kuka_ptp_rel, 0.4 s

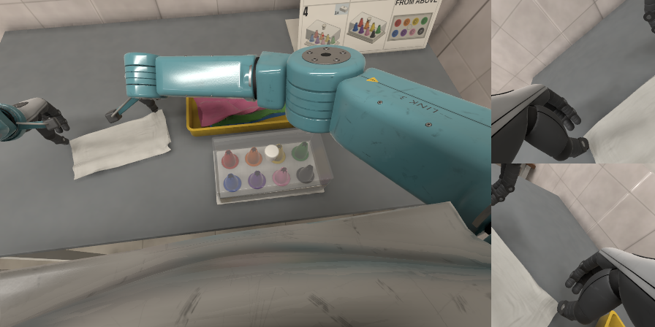R joints 73 -14 -92 56 31 -56 63, 538 173 61, 9 4 -100, 91 40 10, 23, tips 15 28 124, 21 66 125, 4 66 125. L joints 63 72 -83 112 34 -56 74, 477 379 60, 0 0 -100, -97 -26 0, 23, tips 15 -28 124, 21 -66 125, 4 -66 125. Torso joints 334. Base. Head -9 66. Camera 118 -9 546, 40 -6 -91, -15 -99 0

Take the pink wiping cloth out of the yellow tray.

R: PTP_REL {A1 1.39, A2 3.50, A3 1.12, A4 6.38, A5 0.14, A6 -3.75, A7 1.30}
R: GRIP(22.9)
L: PTP_REL {A1 1.77, A2 -0.63, A3 1.17, A4 2.11, A5 1.84, A6 -3.44, A7 -0.93}
